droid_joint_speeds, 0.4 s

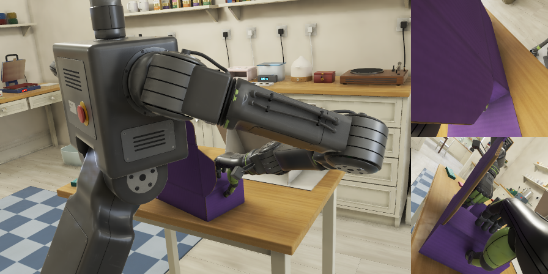R joints 65 35 -105 108 132 -18 -80, 293 61 882, -8 48 -87, -16 86 48, 44, tips 15 16 124, 21 76 125, 4 75 125, -12 77 122, -28 79 109. L joints 39 90 -88 126 90 -23 -44, 234 279 832, -7 1 -100, -42 91 4, 0, tips 15 -40 123, 20 -52 126, 8 -52 124, -10 -43 56, -22 -42 50. Torso joints 473. Base. Camera -259 -787 1335, 50 82 -29, 84 -54 -8

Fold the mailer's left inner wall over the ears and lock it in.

[1.08, -0.83, -1.14, 0.07, -0.07, 0.68, 0.98, 0.59, 0.000, 0.026, -0.002, 0.001, -0.007, 0.001, 0.000, -0.005, 0.000, 0.000, -0.015, 0.000, 0.000, -0.015, 0.000, 0.00, 0.00, 0.00, 0.00, 0.00, 0.00, 0.00, 0.99, 0.000, 0.000, 0.000, 0.000, 0.000, 0.000, 0.000, 0.000, 0.000, 0.000, 0.000, 0.000, 0.000, 0.000, 0.000, 0.000, 0.000, 0.000, 0.002]
